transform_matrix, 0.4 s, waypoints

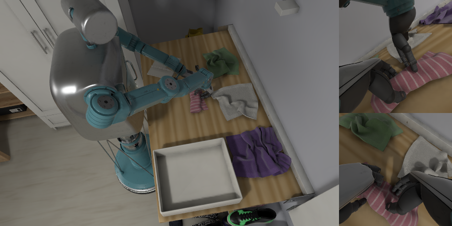R 468 92 810, -53 21 -82, 84 -3 -55, 34, tips 15 22 125, 21 71 126, 4 71 125. L 449 155 804, 1 -19 -98, -100 3 -2, 42, tips 15 -18 124, 21 -74 125, 4 -76 125. Base. Camera 257 -713 1915, 1 55 -84, 98 -18 -11
right matrix: 0.139 0.838 -0.528 0.468 0.978 -0.033 0.206 0.092 0.155 -0.545 -0.824 0.810; gripper: 0.034; thumb: 0.015 0.022 0.125; index: 0.021 0.071 0.126; middle: 0.004 0.071 0.125
left matrix: -0.034 -0.999 0.013 0.449 -0.981 0.031 -0.191 0.155 0.191 -0.019 -0.981 0.804; gripper: 0.042; thumb: 0.015 -0.018 0.124; index: 0.021 -0.074 0.125; middle: 0.004 -0.076 0.125
base: 0.000 0.000 0.000

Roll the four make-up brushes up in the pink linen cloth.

right thumb: 0.015 0.023 0.125
left matrix: -0.029 -0.999 0.023 0.448 -0.984 0.025 -0.175 0.154 0.174 -0.027 -0.984 0.802; gripper: 0.052; thumb: 0.015 -0.013 0.124; index: 0.021 -0.080 0.125; middle: 0.004 -0.081 0.125
